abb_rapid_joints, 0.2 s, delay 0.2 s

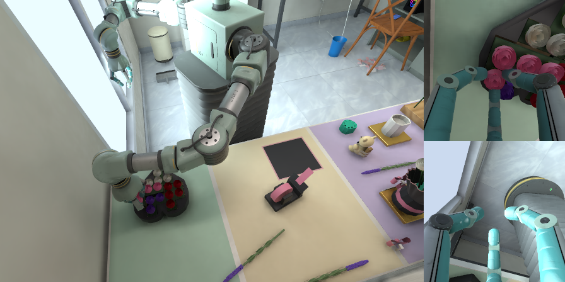R joints 91 62 -93 123 -125 106 52, 406 -300 149, 0 0 -100, -90 43 0, 34, tips 0 -25 147, 22 13 146, -22 12 146. L joints 78 35 -81 67 -133 106 -153, 607 279 79, 0 -1 -100, -87 -49 1, 24, tips 0 21 146, 17 -10 146, -17 -10 146. Torso joints 333. Base. Camera 530 705 791, -31 -54 -78, -82 57 -6
T_ROB_R: MoveAbsJ [90.9,62.4,-93.1,122.7,-124.9,106.0,52.0], vmax, fine, tool0;
T_ROB_R: g_MoveTo 34.3;
T_ROB_R: Set_thumb [0.0,-25.2,146.6];
T_ROB_R: Set_index [22.1,12.9,146.4];
T_ROB_R: Set_middle [-21.7,12.1,146.4];
T_ROB_L: MoveAbsJ [77.6,34.9,-80.8,66.7,-133.0,105.8,-153.1], vmax, fine, tool0;
T_ROB_L: g_MoveTo 24.0;
T_ROB_L: Set_thumb [0.0,20.7,145.9];
T_ROB_L: Set_index [17.3,-9.6,146.1];
T_ROB_L: Set_middle [-17.0,-9.6,145.8];
Set_torso [333.0];
Set_base [0.0,0.0,0.0];

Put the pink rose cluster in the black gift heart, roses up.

T_ROB_R: g_MoveTo 34.5;
T_ROB_R: Set_index [22.1,13.0,146.4];
T_ROB_R: Set_middle [-21.8,12.0,146.4];
T_ROB_L: MoveAbsJ [76.4,34.5,-80.7,65.8,-133.0,104.5,-152.9], vmax, fine, tool0;
T_ROB_L: g_MoveTo 9.4;
T_ROB_L: Set_thumb [0.0,12.9,142.6];
T_ROB_L: Set_index [7.3,-3.7,140.9];
T_ROB_L: Set_middle [-7.9,-4.6,141.7];
Set_base [0.1,-0.1,0.0];
